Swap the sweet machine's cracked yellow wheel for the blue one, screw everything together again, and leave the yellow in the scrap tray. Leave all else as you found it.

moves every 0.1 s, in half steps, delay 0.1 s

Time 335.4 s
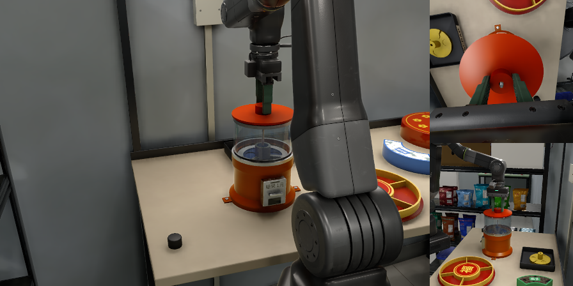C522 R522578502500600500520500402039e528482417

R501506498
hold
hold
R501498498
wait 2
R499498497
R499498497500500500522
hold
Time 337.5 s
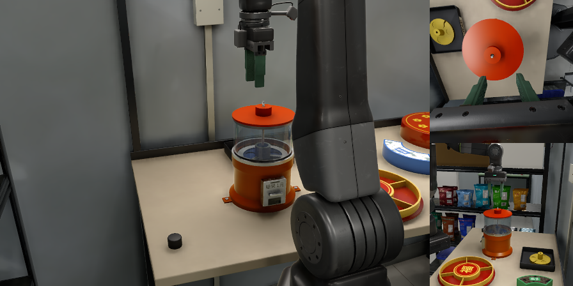C522 R515559494500600500527500404052e529478406

R444558445500486500500
R446572446500484500500
R447576444500482500500
R448576445499480502500
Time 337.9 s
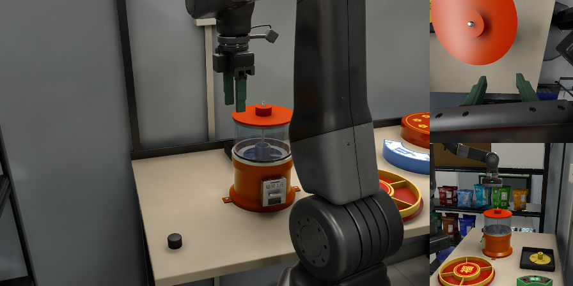C522 R502572482501600500538500407052e527477401

R448576447499480502500
R446574446500482500500
R446574446500482500500
R446574446501480503500
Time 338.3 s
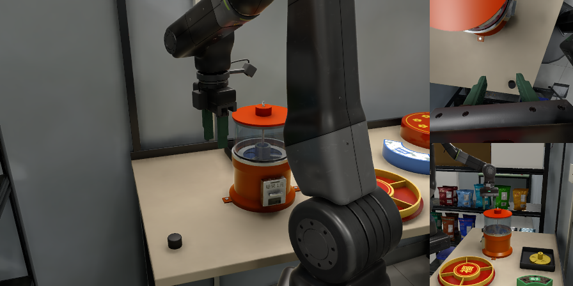C522 R491588471501600500551500414052e523478401

R448576447499480502500
R448576445500482500500
R448576447500484500500
R448574447499486502500
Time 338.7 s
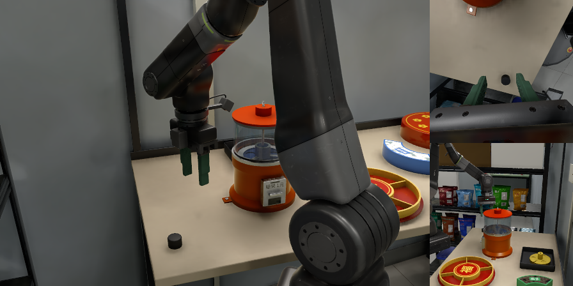C522 R479605460501600500562500422052e514480404

R448574447499488502500
R459570456500488500500
R472564469500492500500
R485552484501496503500
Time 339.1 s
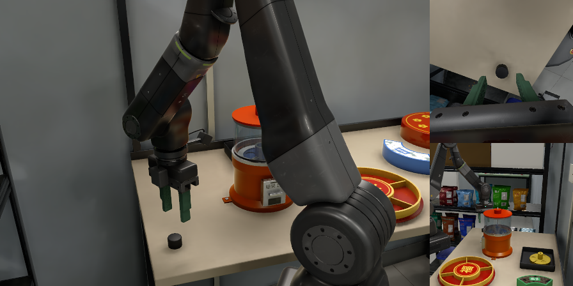C522 R469621450501600500569499428052e501485407

R495538496501498503500
R501520498
hold
hold
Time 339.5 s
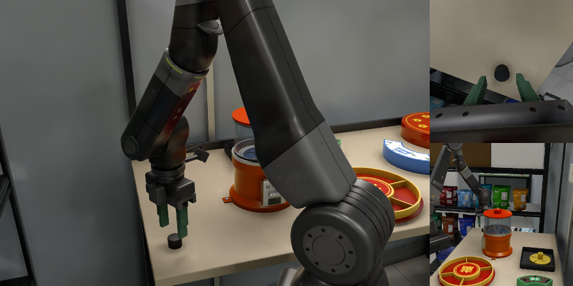C522 R468628449500600500570500429052e494489411

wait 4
R502500501
hold
hold
hold
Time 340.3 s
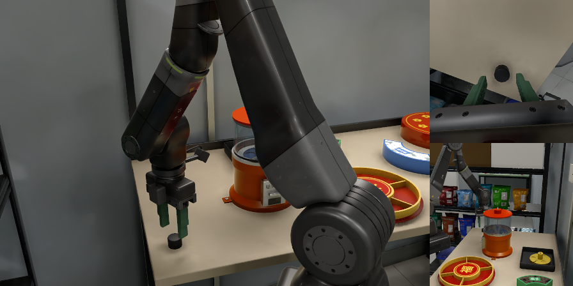C522 R468628449500600500570500429052e494489411

R503516499
R504532497
R503536499
R503528499
R503516499
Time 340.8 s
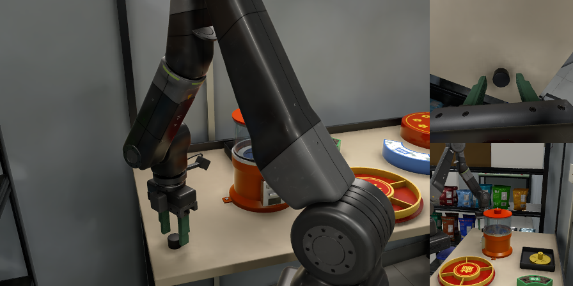C522 R468633449500600500570500429052e490492414

hold
hold
R501498498500500500460
R501498498500500500460
R501500498500500500460
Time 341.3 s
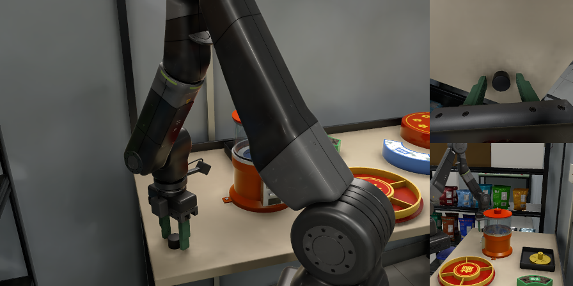C522 R469636449500600500570500429052e488493415

hold
R501500498500500500465
hold
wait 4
R502484501
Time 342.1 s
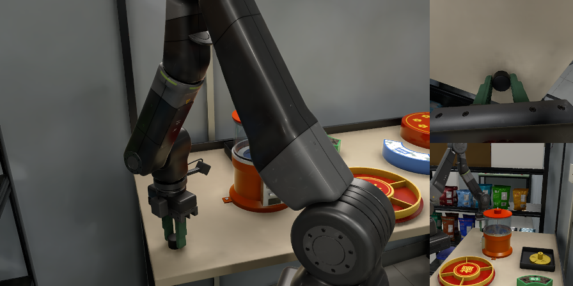C522 R469636449500600500570500429030e488493415

R504466502500498500500
R516444514500494500500
R529430527500490500500
R540420538500486500500
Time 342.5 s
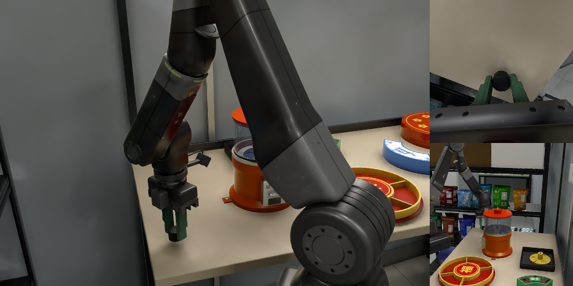C522 R470629450500600500571500430030e494489412

R546418543500482500500
R550416545500480500500
R550416545500478500500
R549414547501476498500
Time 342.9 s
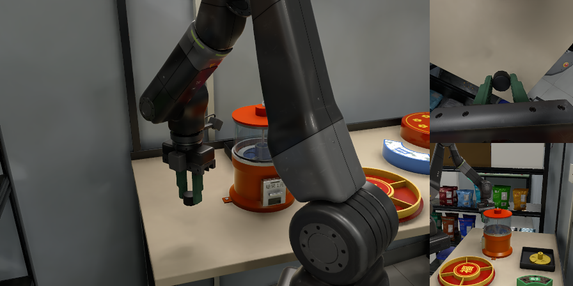C522 R479612459500600500580500440030e509482408

R549414547501474498500
R549416547500474500500
R549416547500474500500
R549416547501472498500
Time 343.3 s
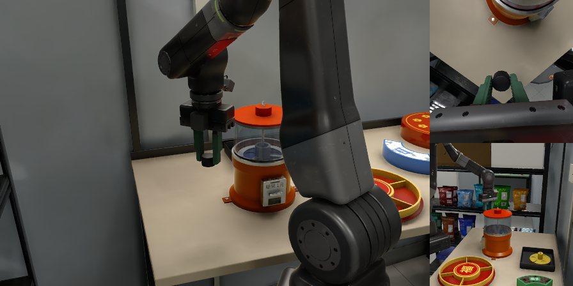C522 R489593469499600500590500456030e521478403

R547416546501472498500
R547416546500474500500
R547416546500474500500
R549416547501474498500
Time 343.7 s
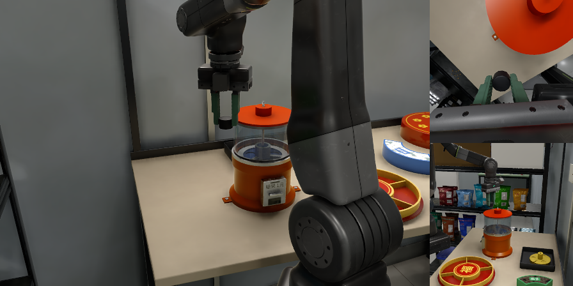C522 R500575480500600500597500474030e527477400

R549418547501476498500
R551430548500480500500
R552450550500482500500
R552484553500484500500
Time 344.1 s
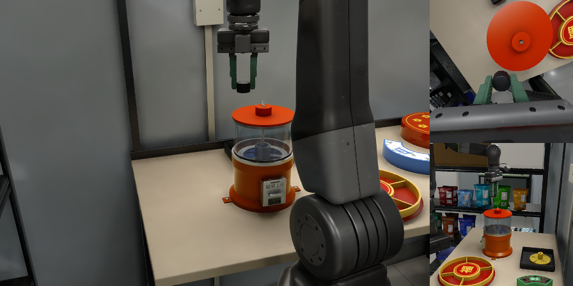C522 R511558490500600500600500492030e529477402

R552518550501486498500
R540544536501488498500
R523556522500492500500
R510550507502496501500
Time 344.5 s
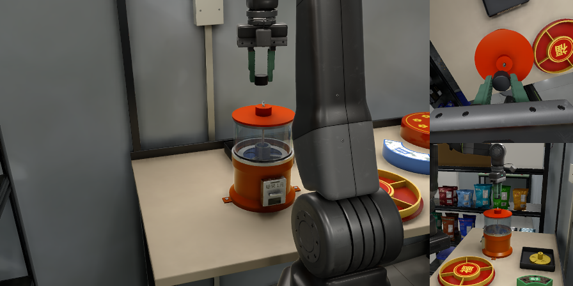C522 R521560501500600500600500503030e529480411

R502534501
R500516496
R499504497
hold
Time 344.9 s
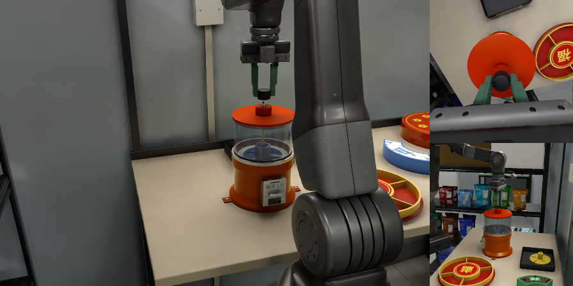C522 R522568502500600500600500505030e529480414

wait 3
R499498497
hold
hold
R499498497
hold
hold
R499502497
R499506497
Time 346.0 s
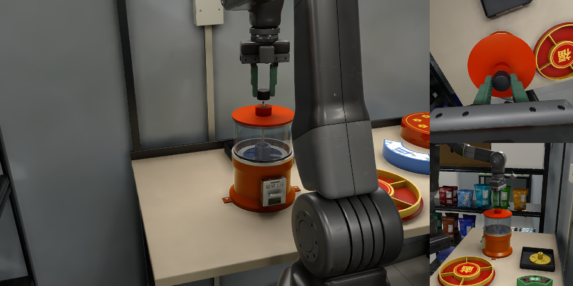C522 R522568502500600500600500504030e529480414

R500508496
R500508496
R499508497
R500510500
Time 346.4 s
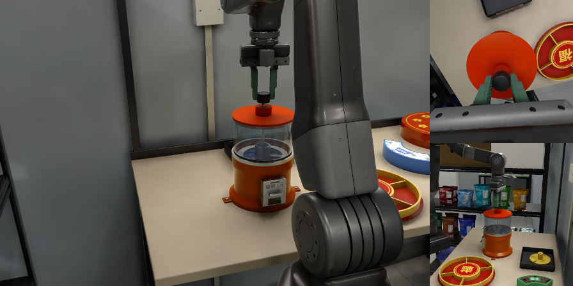C522 R522570502500600500600500504030e529481414

R499512497
R499510497
hold
hold
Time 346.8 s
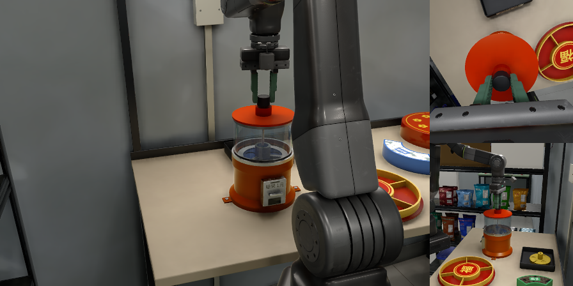C522 R522572502500600500600500504030e528481415

R499504497500546500500
R499504497500592500500
R499502497500612500500
R499502497500614500500
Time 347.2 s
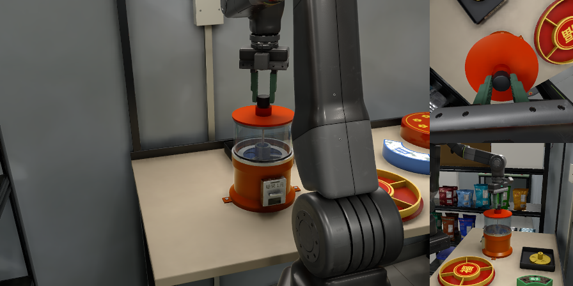C522 R522572502500600500593500463030e528481415

R498502499500614500500
R498502499500614500500
R498502499500614500500
R498502499500614500500
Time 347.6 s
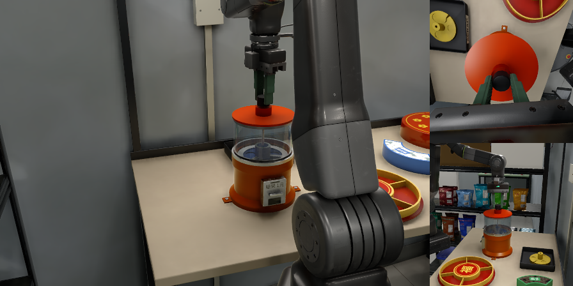C522 R522572502500600500535500406030e528481415

R497502501500614500500
R497502501500614500500
R497502501500614500500
R497502501500616500500
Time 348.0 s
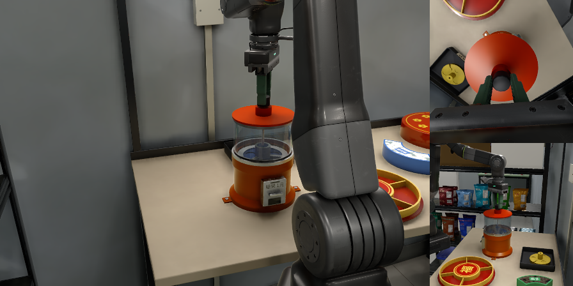C522 R522572501501600500454500411030e528481415

R497502501502616501500
R499502502502614501500
R499502502502614501500
R499502502502614501500
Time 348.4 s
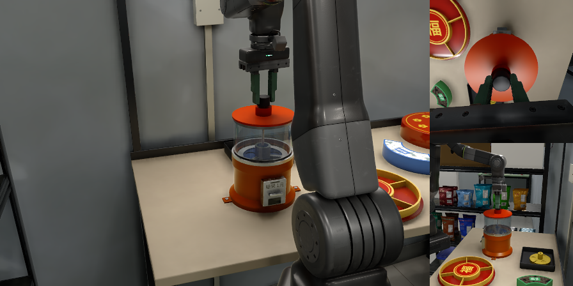C522 R522572501500600500403500475030e528481415

R499502502502614501500
R501502503502614501500
R501502503502614501500
R502500501502616501500
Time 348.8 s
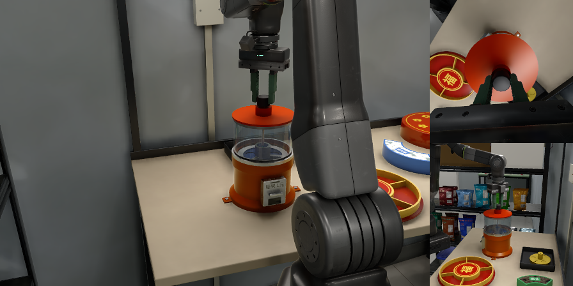C522 R522572501500600500422500563030e528481415

R502500501502616501500
R502500501500614500500
R502500501501614498500
R503500499503614499500
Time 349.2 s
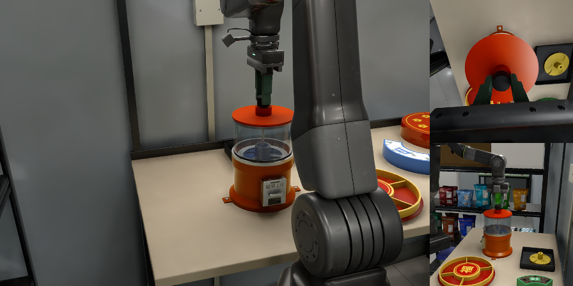C522 R522572501500600499484501599030e528481415

R503500499501614498500
R501500498500616500500
R501500498501616498500
R501500498501606498510
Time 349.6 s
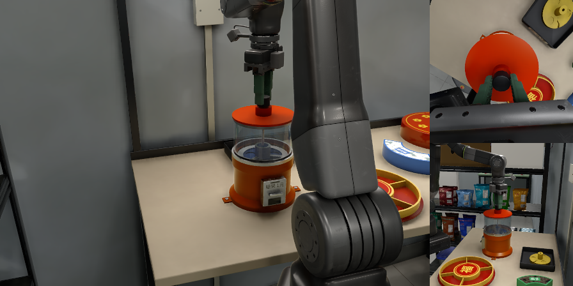C522 R522572502500600500564500577030e528481415

R501500498500568500500
hold
R501500498501504498500
hold
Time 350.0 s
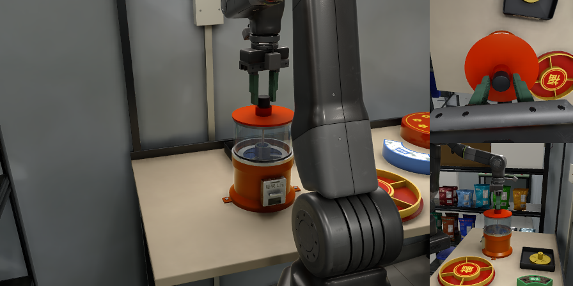C522 R522573502500600500589501546040e528481415

R499498497
hold
hold
hold
R499498497500454500500
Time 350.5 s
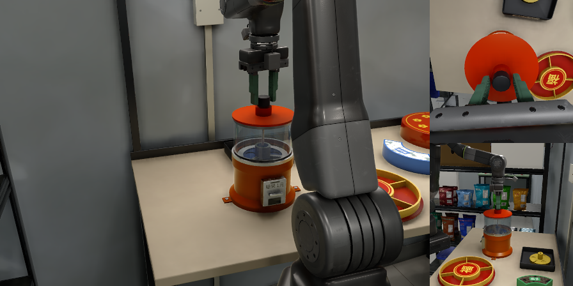C522 R522573502500600500589500546040e528481415

R501498498500408500500
R501498498500390500500
R501500498500388500500
R499500497500386500500
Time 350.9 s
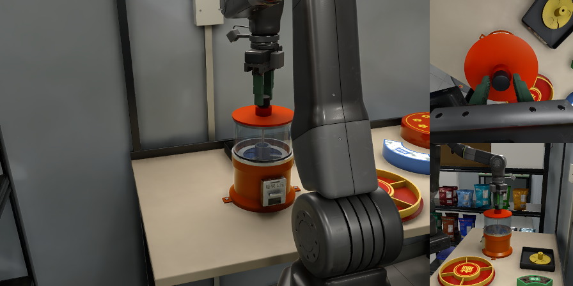C522 R522572502500600500544500590040e528481415

R499500497500386500500
R499498497500388500500
R501498498500388500500
R501498498500386500500
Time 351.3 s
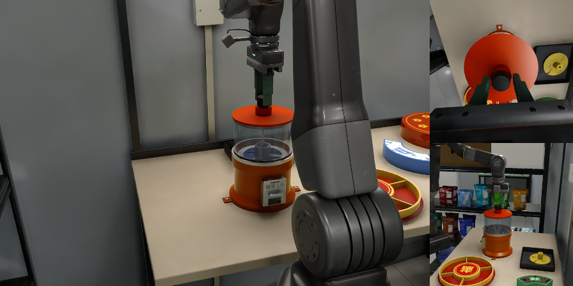C522 R522573502500600500463500593040e528481415

R501498498500386500500
R499498497500388500500
R499500497500388500500
R499500497500386500500
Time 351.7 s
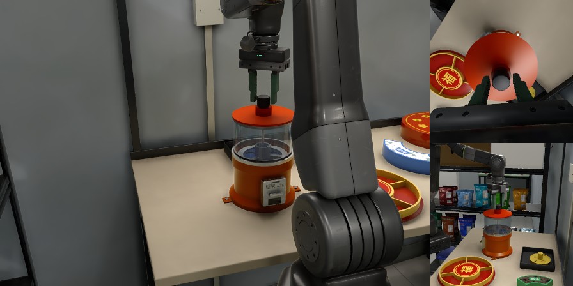C522 R522572502500600500406500535040e528481415

R501498498500386500500
R501498498500388500500
R501498498500388500500
R499500497500388500500
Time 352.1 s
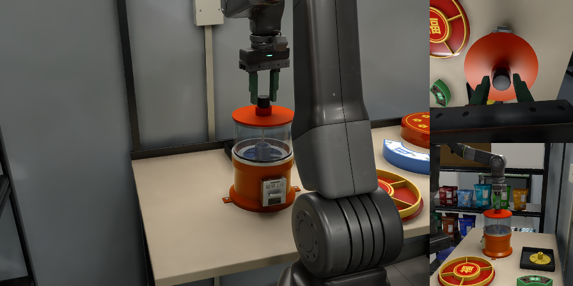C522 R522572502500600500411500454040e528481415

R499500497501386498500
R499498497501386498500
R501498498500388500500
R501498498500388500500
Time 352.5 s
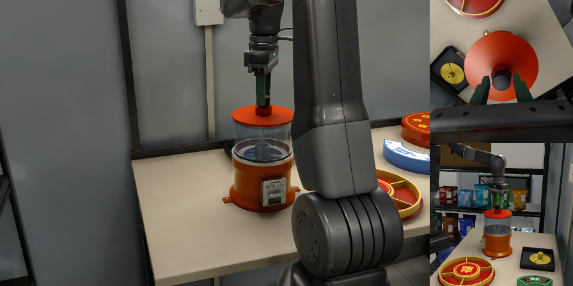C522 R522572502500600500475500403040e528481415

R501500498500386500500
R499498497500386500500
R499498497500388500500
R499498497500388500500
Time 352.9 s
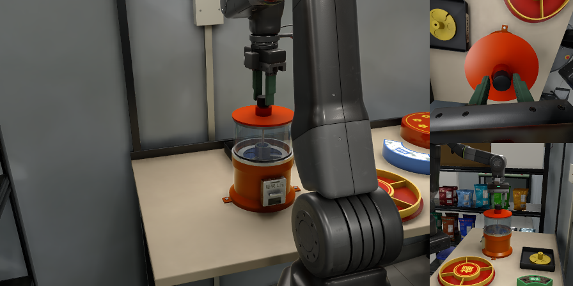C522 R522572502500600500555500416040e528481415

R499500497500386500500
R501500498500386500500
R501498498502394501460
R501498498502434501500
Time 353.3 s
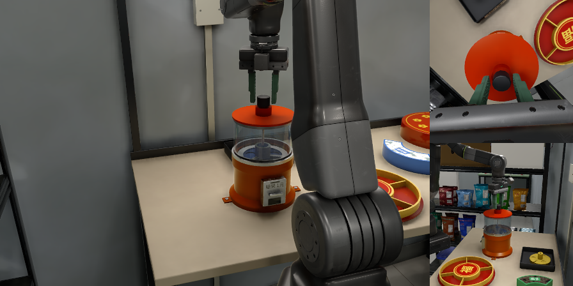C522 R522573502500600500599500484040e528481415

R499498497500474500500
hold
hold
hold
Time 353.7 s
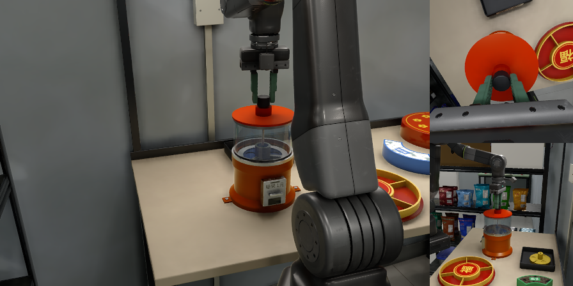C522 R522572502500600500600500505030e528481415

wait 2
R499500497500546500500
R499500497500592500500
R499500497500612500500
R499500497500614500500
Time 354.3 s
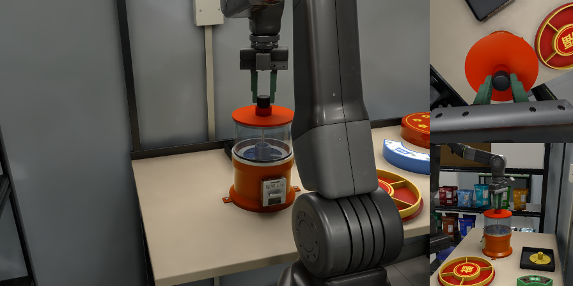C522 R522572502500600500596500472030e528481415

R499500497500614500500
R498500499500612500500
R498500499500612500500
R498500499500614500500
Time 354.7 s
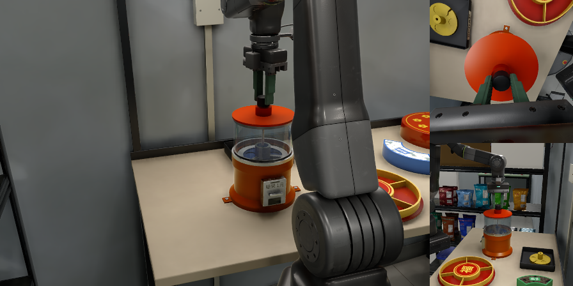C522 R522572502500600500544500410030e528481415

R498500499500614500500
R498500499500612500500
R498500499500612500500
R497500501500614500500
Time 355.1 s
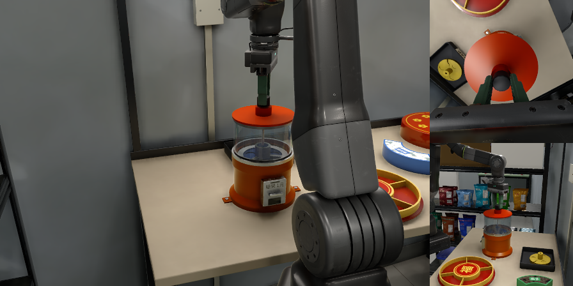C522 R522572501500600500463500407030e528481415

R497500501500614500500
R497500501500612500500
R499500502500612500500
R499500502500614500500
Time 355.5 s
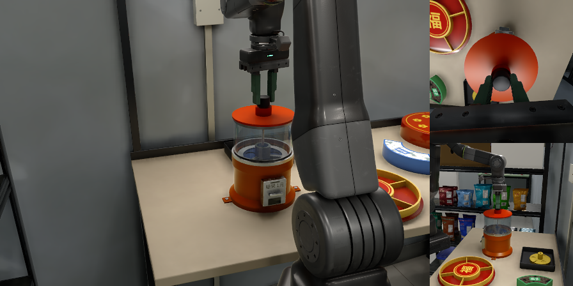C522 R522572501500600500406500465030e528481415

R499500502500614500500
R499500502500612500500
R499500502500612500500
R499500502500614500500
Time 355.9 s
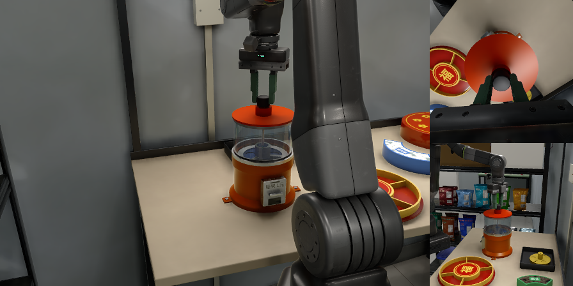C522 R522572501500600500411500546030e528481415

R500500500500614500500
R500500500500614500500
R502500501500612500500
R502500501500612500500
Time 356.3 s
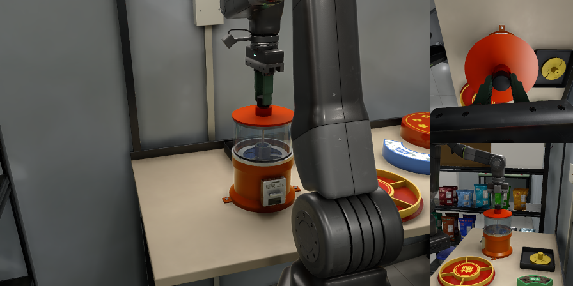C522 R522573501500600500475500597030e528481415

R502500501500614500500
R500500500500614500500
R501500498500612500500
R501500498500606500510
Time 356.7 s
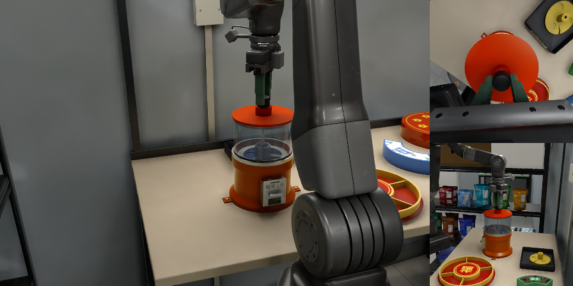C522 R522573502500600500555500583030e528481415

R501500498500568500500
R501500498500526500500
R501500498500506500500
hold
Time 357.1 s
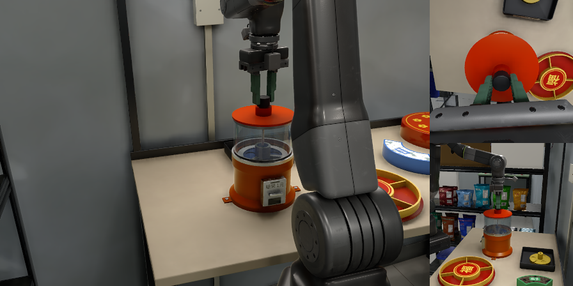C522 R522573502500600500589500546030e528481415

hold
R499498497
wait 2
R499498497500452500500
R499498497500406500500
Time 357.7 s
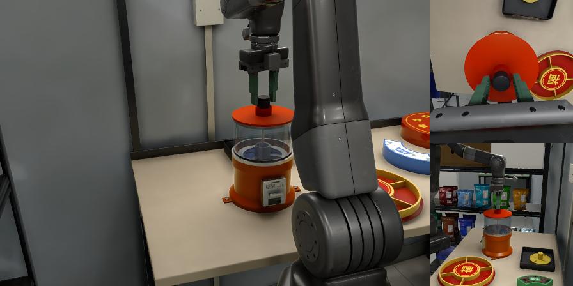C522 R522573502500600500588500548040e528481415

R501498498500388500500
R501498498500388500500
R501500498500388500500
R499500497500388500500
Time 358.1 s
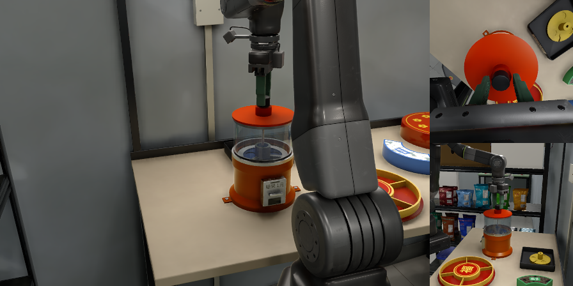C522 R522573502500600500525500597040e528481415

R499498497500386500500
R499498497500386500500
R501498498500388500500
R501500498500388500500
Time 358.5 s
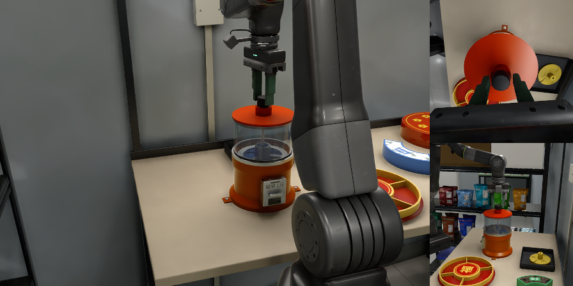C522 R522573502500600500444500583040e528481415

R501500498500386500500
R499498497500386500500
R499498497500388500500
R499498497500388500500
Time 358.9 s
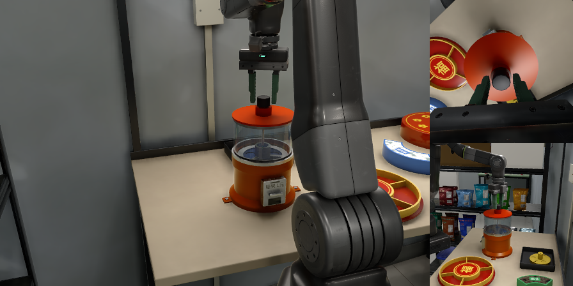C522 R522573502500600500401500515040e528481415

R501500498500386500500
R501500498500386500500
R499498497500388500500
R499498497500388500500
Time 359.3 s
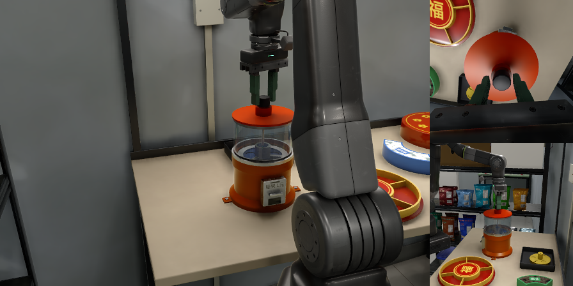C522 R522573502500600500423500436040e528481415

R499498497500388500500
R501500498500386500500
R501500498500386500500
R501498498500388500500
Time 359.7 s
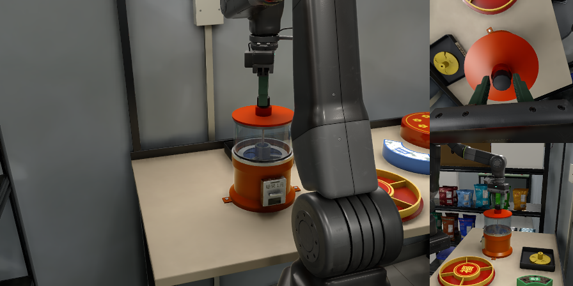C522 R522573502500600500506500400040e528481415

R499498497502388501500
R499498497502386501500
R499498497500386500500
R501498498500388500500
